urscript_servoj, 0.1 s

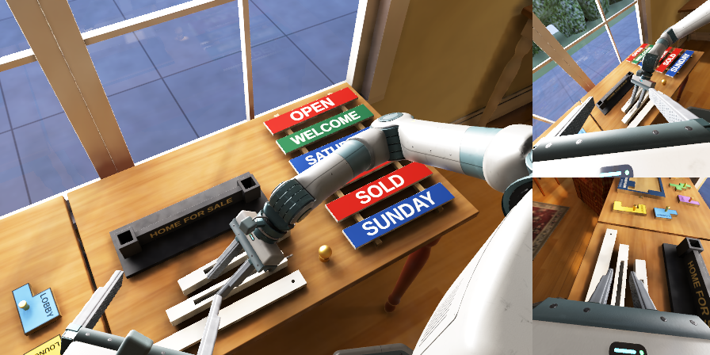R joints 50 25 -76 117 -137 59 18, 516 110 65, 26 65 -71, 93 -37 0, 38. L joints 27 58 15 144 -79 83 -5, 437 252 391, 49 -68 -55, -86 -46 -19, 128. Torso joints 717. Base. Camera 179 340 951, 39 -47 -79, -78 -63 -2
servoj([0.8762, 0.4294, -1.3219, 2.0386, -2.3942, 1.0212, 0.3180]) # right
rq_move(179) # right
servoj([0.4769, 1.0193, 0.2667, 2.5073, -1.3842, 1.4545, -0.0870]) # left
rq_move(0) # left
set_torso([0.717])
set_base([0.000, 0.000, 0.0000])

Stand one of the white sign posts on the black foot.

servoj([0.8721, 0.4275, -1.3242, 2.0314, -2.3976, 1.0154, 0.3143]) # right
set_base([0.000, 0.000, 0.0002])
